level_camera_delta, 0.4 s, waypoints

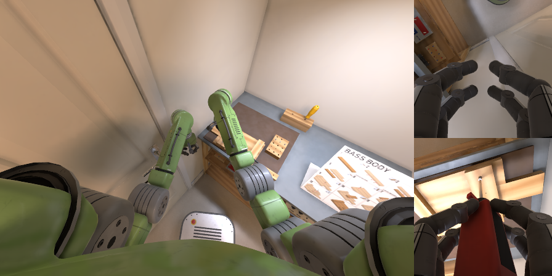R 94 606 454, 17 97 18, -60 -4 80, 11, tips 19 -12 144, 18 16 145, -18 26 146, -18 -22 145. L -98 674 363, 1 100 0, -94 1 -34, 13, tips 18 15 147, 18 -15 147, -18 -14 147, -18 14 147. Base. Camera 793, 0 84 55, 100 0 0

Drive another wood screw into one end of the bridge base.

R500514495497500500489t496526484i506460475m507456477r506544474 L500500499500500500501t500500500i500500500m500500500r500500500 B500500500
